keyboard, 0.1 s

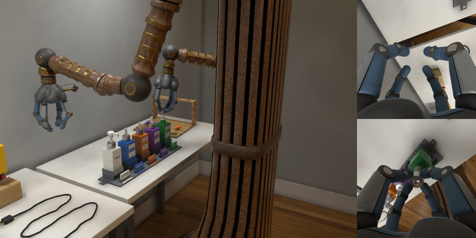R -77 478 1704, -13 99 -5, 81 8 -58, 30, tips 0 -23 178, 23 0 178, 0 26 178, -26 1 178. L -527 463 1378, 0 100 0, 99 0 -10, 50, tips 0 35 178, 34 0 179, 0 -35 179, -35 0 179. Base. Camera 698, 0 30 95, 100 0 0

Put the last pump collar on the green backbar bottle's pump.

R> f8 x14
